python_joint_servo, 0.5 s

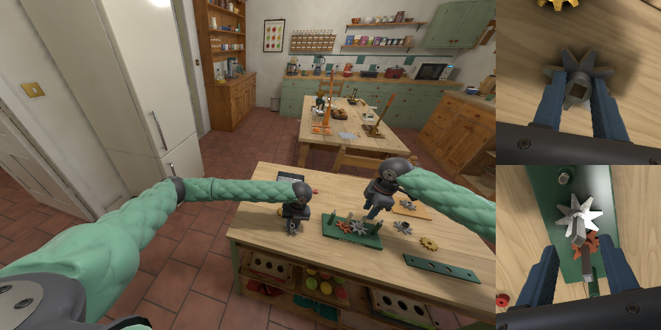R joints 61 56 -65 112 75 -96 -39, 712 -299 950, 0 0 -100, -100 -2 0, 40. L joints 60 28 -81 109 63 -92 89, 648 -23 825, 0 0 -100, 19 -98 0, 25. Torso joints 724. Base. Camera 148 24 1499, 77 25 -58, 31 -95 0
right.servo_j([1.059, 0.969, -1.137, 1.959, 1.302, -1.670, -0.679])
right.gripper.move(0.040)
left.servo_j([1.053, 0.483, -1.420, 1.894, 1.099, -1.613, 1.560])
left.gripper.move(0.025)
torso.move(0.724)
base.move(0.000, 0.000, 0.000)

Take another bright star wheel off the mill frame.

right.servo_j([1.057, 0.968, -1.138, 1.957, 1.299, -1.667, -0.680])
left.servo_j([1.049, 0.482, -1.422, 1.892, 1.095, -1.610, 1.558])
left.gripper.move(0.000)
torso.move(0.725)
base.move(0.000, 0.000, -0.001)
